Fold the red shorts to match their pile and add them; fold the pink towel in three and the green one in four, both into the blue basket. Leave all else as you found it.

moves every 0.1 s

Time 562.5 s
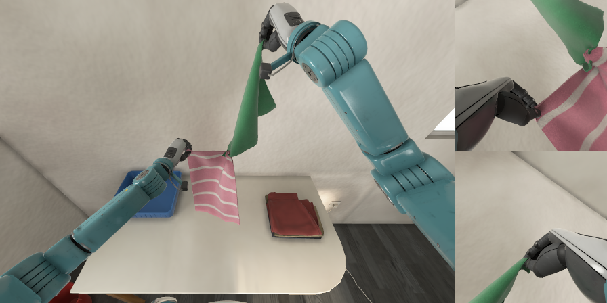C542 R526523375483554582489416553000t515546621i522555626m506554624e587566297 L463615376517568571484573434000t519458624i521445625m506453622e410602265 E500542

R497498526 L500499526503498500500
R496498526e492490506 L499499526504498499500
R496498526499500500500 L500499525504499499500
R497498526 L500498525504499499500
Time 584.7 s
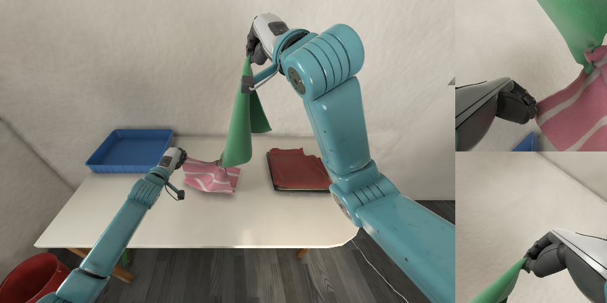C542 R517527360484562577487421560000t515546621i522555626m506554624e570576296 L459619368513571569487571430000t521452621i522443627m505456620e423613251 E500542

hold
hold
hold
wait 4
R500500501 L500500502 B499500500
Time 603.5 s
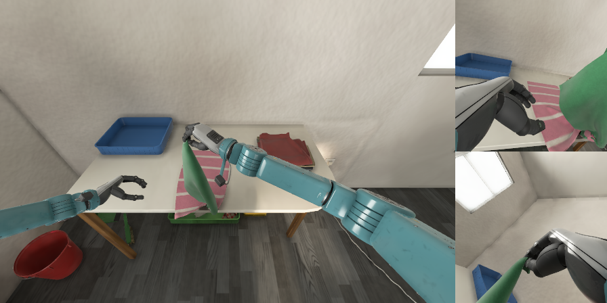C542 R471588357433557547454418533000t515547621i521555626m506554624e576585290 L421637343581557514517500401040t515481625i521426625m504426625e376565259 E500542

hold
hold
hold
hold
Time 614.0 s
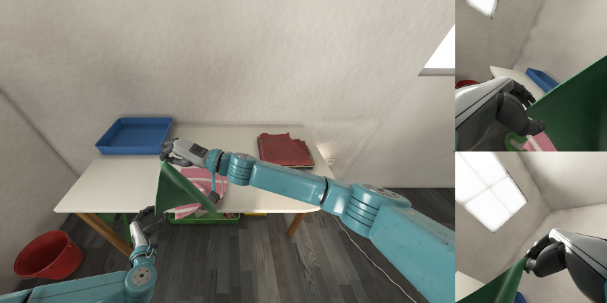C542 R459589337423557529446418520000t515547621i521555626m506554624e575582292 L442642324532534588594500466039t515480624i521426626m504427625e392596250 E500542

Lt500497500i500503500m500501500
Lt501491499i500507499m500504499
Lt500503501i500500501m500502500
Lt500497500i500504500
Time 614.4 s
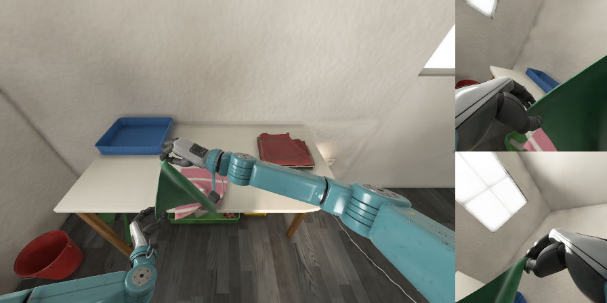C542 R459589337423557529446418520000t515547621i521555626m506554624e575582292 L442642324532534588594500466027t516473624i521432625m504430625e392596249 E500542

L501500500t499503501i500498501
Lt500500501i500502500m500502501
Lt500499500i500503499m500501500
Lt501491498i500508498m500503499
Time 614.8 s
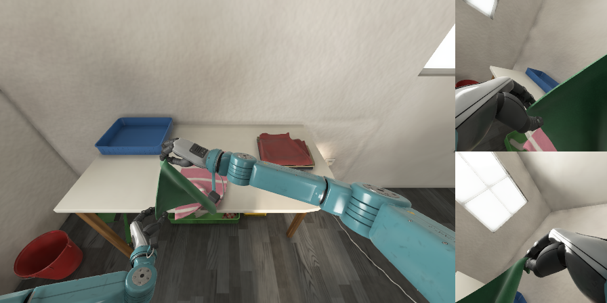C542 R459589337423557529446418520000t515547621i521555626m506554624e575582292 L442642324532534588594500466025t515473624i521435625m504432625e392596250 E500542

Lt500498500i500501500m500501500
Lt500499500i500500501m500502500
Lt499500501i500499501m500504501
Lt500499500i500501500m500501500
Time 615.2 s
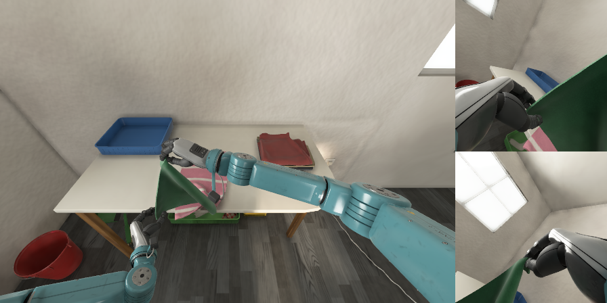C542 R459589337423557529446418520000t515547621i521555626m506554624e575582292 L442642324532534588594500466019t515470624i521437626m504435626e392596250 E500542

Lt500490498i500507498m500503499
Lt500497500i500503500m500505500
Lt500496499i500502499m500502499
Lt501488496i499508497m500505498
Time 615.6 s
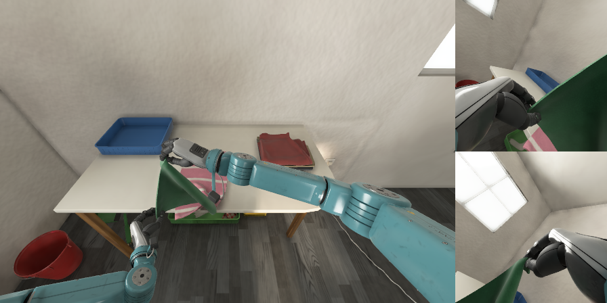C542 R459589337423557529446418520000t515547621i521555626m506554624e575582292 L442642324532534588594500466009t516464623i521441624m504439624e392596250 E500542

Lt500501500i500499500m500501500
Lt500494498i500504499m500503500
Lt501487495i500508497m500505499
L501500500t502480491i499514495m500507497
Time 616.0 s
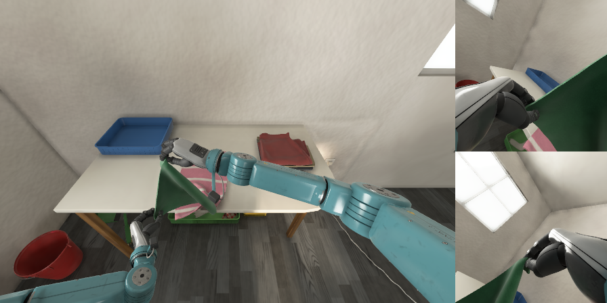C542 R459589337423557529446418520000t515547621i521555626m506554624e575582292 L442642324532534588594500466000t516458622i521444623m504443624e392596250 E500542

Lt504473485i499519491m500509495
Lt504473486i499519491m501508496
Lt504473486i500520491
Lt505472485i501521491m501508497
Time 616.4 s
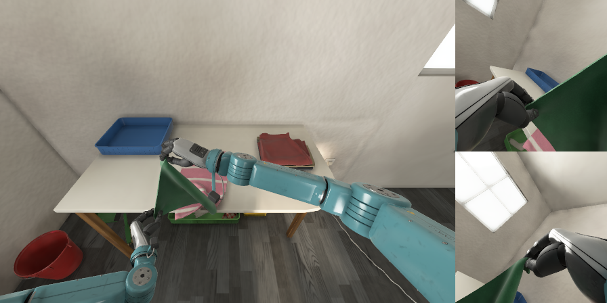C542 R459589337423557529446418520000t515547621i521555626m506554624e575582292 L442642324532534588594500466000t516457621i520445624m505444623e392596250 E500542

Lt505472484i500522490m500509496
Lt504471483i499522489m500510495
Lt504470483i498522489m500510495
hold
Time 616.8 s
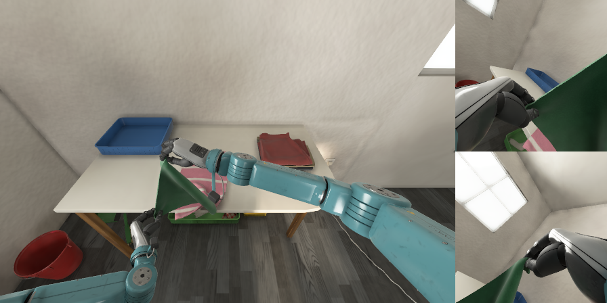C542 R459589337423557529446418520000t515547621i521555626m506554624e575582292 L442642324532534588594500466000t516456622i522445624m504446623e392596250 E500542

hold
hold
Li497523489m501508496
hold
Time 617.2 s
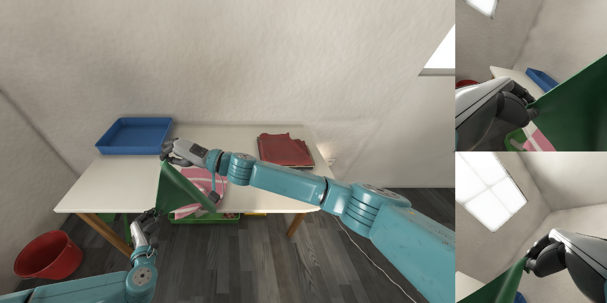C542 R459589337423557529446418520000t515547621i521555626m506554624e575582292 L442642324532534588594500466000t516456622i521446624m504448623e392596250 E500542

hold
Lt504469483i498523488m501508496
hold
hold
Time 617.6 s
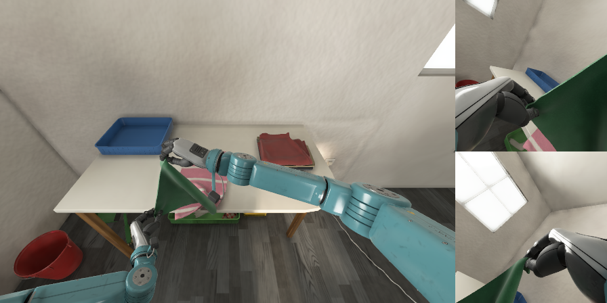C542 R459589337423557529446418520000t515547621i521555626m506554624e575582292 L442642324532534588594500466000t517456622i522446625m504448623e392596250 E500542

Lt504469482i498524488m501509496
L500500500500501500500
R505499500500502500500 L499499502500506500500
R511499501500505499500 L499497504500511500500m501510495
